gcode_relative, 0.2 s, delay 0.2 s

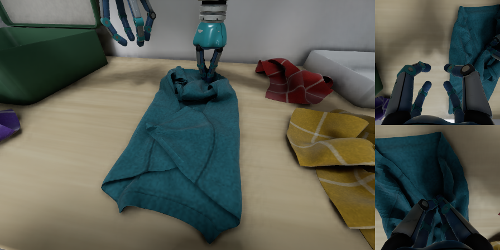R 556 -15 826, 0 0 -100, -76 -65 0, 0, tips 0 -1 123, 6 0 128, 0 10 129, -6 0 127. L 516 161 924, 9 -2 -100, 65 -75 7, 40, tips 0 26 123, 26 0 123, 0 -27 123, -26 0 123. Base. Head 5 42. Camera 161 7 982, 74 7 -67, 9 -100 0

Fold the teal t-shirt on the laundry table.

T1 G91 G1 X1.6 Y-1.4 Z12.6 A0.0 B0.0 C0.0 S0.3
T2 G91 G1 X0.0 Y0.0 Z0.0 A0.0 B0.0 C0.0 S40.1
